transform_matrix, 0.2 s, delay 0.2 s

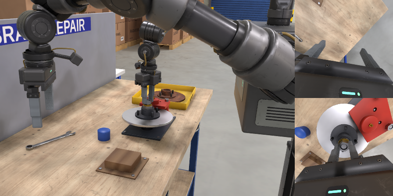R 473 -250 139, 0 0 -100, -54 -84 0, 29. L 620 312 271, 0 0 -100, -27 96 0, 110. Base. Camera 234 946 544, 19 -93 -31, -98 -21 3
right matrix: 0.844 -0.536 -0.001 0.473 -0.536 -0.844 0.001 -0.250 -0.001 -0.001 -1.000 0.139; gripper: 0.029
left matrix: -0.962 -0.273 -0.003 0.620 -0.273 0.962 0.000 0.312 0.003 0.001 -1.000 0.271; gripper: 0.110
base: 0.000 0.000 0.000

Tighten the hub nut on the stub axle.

right matrix: 0.099 -0.995 0.000 0.473 -0.995 -0.099 0.002 -0.251 -0.002 0.000 -1.000 0.139; gripper: 0.000
left matrix: -0.962 -0.273 -0.003 0.620 -0.273 0.962 0.001 0.312 0.002 0.001 -1.000 0.271
